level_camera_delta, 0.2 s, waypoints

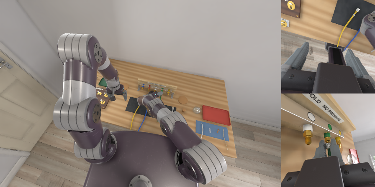R 181 863 557, 78 35 53, 47 -87 -13, 16. L -151 661 395, 0 100 0, 99 0 -15, 94. Camera 942, 0 84 54, 100 0 0

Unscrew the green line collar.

R499500502500499500512 L500500501
